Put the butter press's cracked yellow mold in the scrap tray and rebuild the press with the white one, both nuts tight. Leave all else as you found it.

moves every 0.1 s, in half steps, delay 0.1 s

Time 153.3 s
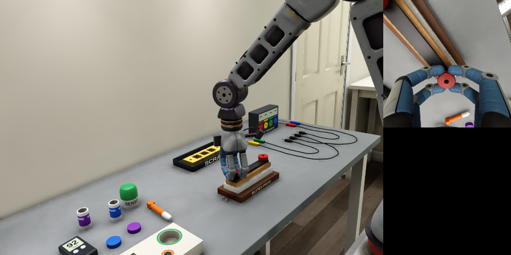C518 R523606454500600500505500400006t519488630i518510630m482510630r482489630e584482417

R500502500501616498500
R501502498500614500500
R501502498500614500500
R501502498500614500500
R501502498500616500500
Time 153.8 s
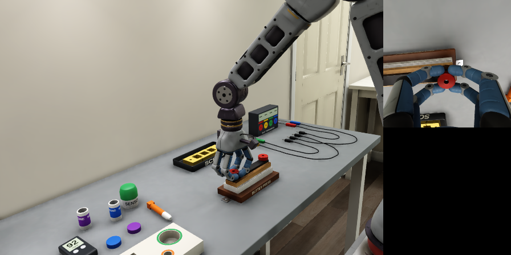C518 R523606454500600500416500445005t519488630i518510630m482510630r482489630e584482417

R503502499500616500500
R503502499498614499500
R501502496500614500500
R501502496500614500500
R501502496500614500500
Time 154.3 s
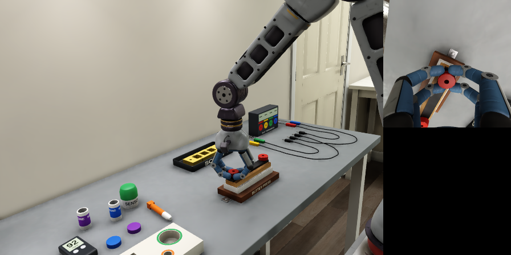C518 R523606455500600500410500545005t518489630i518510630m482510630r482489630e584482417

R501502496500616500500i500499500
R501502496500616500500
R499502497500614500500
R499502497500614500500
R499502497500614500500
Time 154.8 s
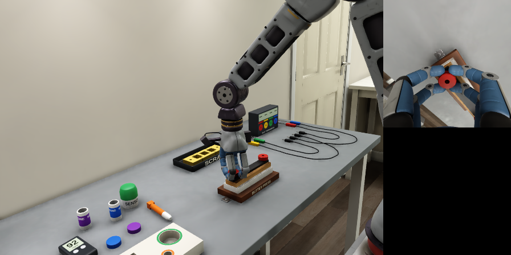C518 R524606455500600500493500600006t518489630i518511630m482511631r482490630e584482417

R499502497500616500500
R499502497500616500500
R499502497500614500500
R499502497500614500500
R499502497500614500500t500499500i500499500m500499500
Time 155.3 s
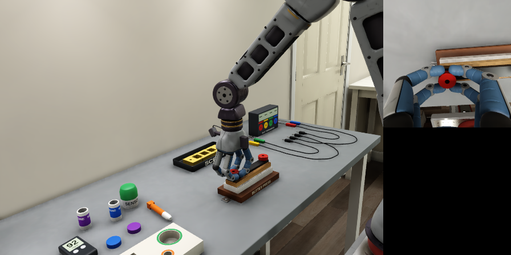C518 R524606455500600500583500556006t518489630i518511630m482511631r482490630e584482417

R499502497500614500500t500499500
R499502497500608500500i500501500m500501500r500499500
R499502497500570500500
Rt500499500m500501500r500499500
Ri500502500m500502500r500498500
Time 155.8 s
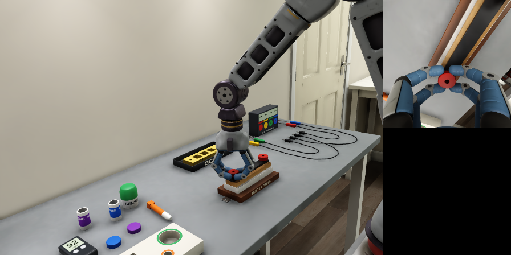C518 R523607455499600500595501469008t519488630i518511630m482511630r482489630e584482417

Rt500496500i500504500m500504500r500496500
R501502498501496498500t500493500i500508500m500508500r500492500
R501500498500462500500t500492500i500508501m500508500r500491500
R498498499500418500500t500494500i500507501m500504500r500495501
R500496500500394500500t500499500i500502500
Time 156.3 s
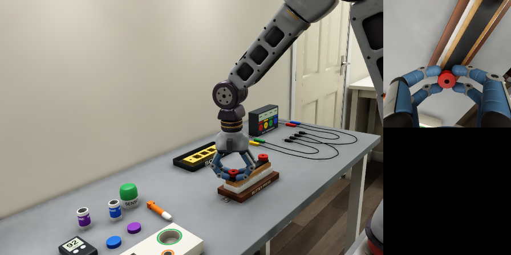C518 R523607454500600500597500478021t519481630i518518630m482518630r482483630e583482417

R500498500500388500500t500502500i500499500m500499500r500501500
R502500501500386500500r500501500
R500500500500386500500
R500500500500386500500
R500500500498386499500
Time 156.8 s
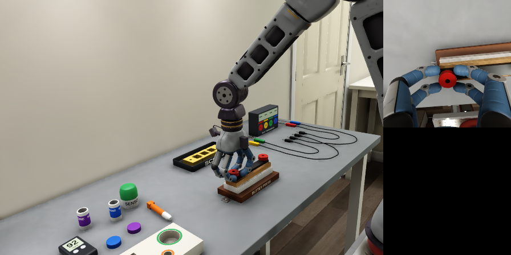C518 R524606454500600500571500570022t519481630i518519630m482519630r482481631e584482417

R499500502498386499500
R499500502500386500500
R500500500500386500500
R500500500500386500500
R500500500500386500500
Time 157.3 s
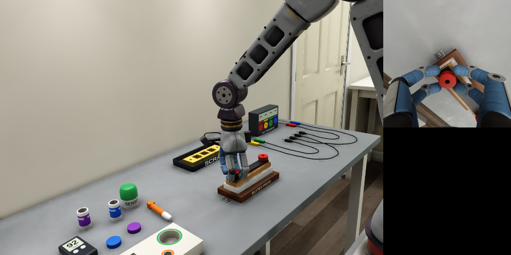C518 R523606454500600500475500597022t519481630i518519630m482518630r482481631e583482417

R500500500500386500500
R500500500498386499500
R500500500498386499500
R500500500500386500500
R500500500499386502500
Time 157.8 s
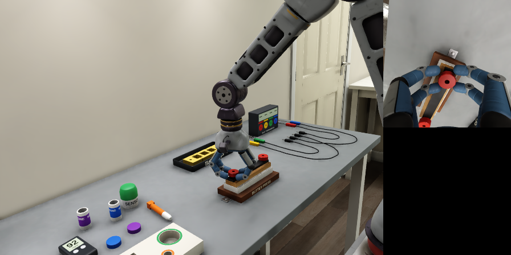C518 R523606454500600500404500528022t519481630i518519630m482518630r482481631e583482417

R500500500500386500500
R502500501500386500500
R500500500500386500500
R499500502500386500500
R500500500500386500500
